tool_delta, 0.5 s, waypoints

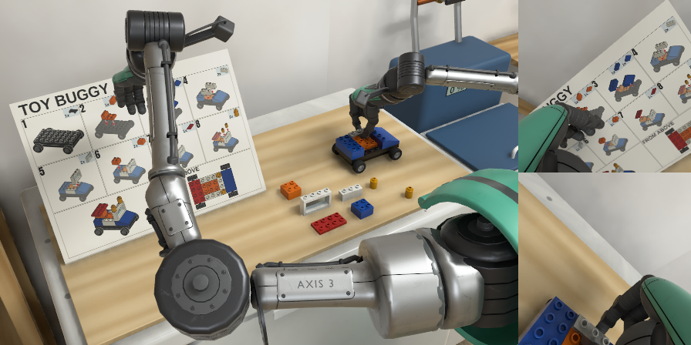R 213 689 1045, 4 99 9, -52 -6 85, 2, tips 18 35 124, 17 59 126, 6 45 63, -10 43 56, -22 41 51. L -173 475 757, 0 100 0, 47 0 -88, 96, tips 15 12 123, 21 -106 124, 4 -106 125, -13 -107 122, -28 -104 102. Base. Camera 759, -2 61 79, 100 3 0

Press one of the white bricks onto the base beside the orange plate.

R500500500500500500502t501499500i500502500m500500500r500500500l500500500 L500499500 B500500500
